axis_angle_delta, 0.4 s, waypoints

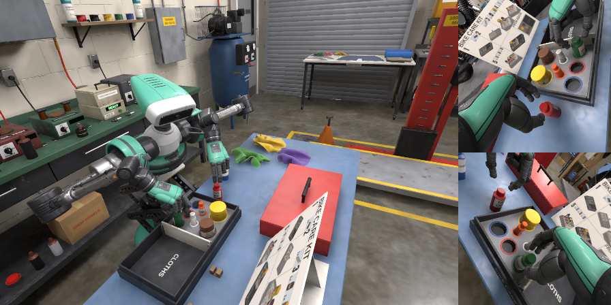R 463 -275 93, 1 3 -100, 82 57 2, 34, tips 15 22 125, 24 72 126, 7 71 125, -10 40 62, -22 40 57. L 480 -71 117, 0 0 -100, -77 64 0, 32, tips 15 -23 124, 24 -70 125, 6 -71 125, -10 -40 66, -21 -39 60. Base. Camera 986 -666 663, -51 70 -49, 82 57 -5

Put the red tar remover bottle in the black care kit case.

right position: -0.1 -0.7 5.1; gripper: 3.4; thumb: 0.0 0.0 0.0; index: 0.0 0.0 0.0; middle: 0.0 0.0 0.0; ring: 0.0 0.0 0.3; little: 0.0 0.0 0.1
left position: 0.0 0.0 0.0; thumb: 0.0 0.0 0.0; index: 0.0 0.0 0.0; middle: 0.0 0.1 0.0; ring: 0.0 0.0 0.0; little: 0.1 0.1 0.0
base: 0.0 0.0 0.0
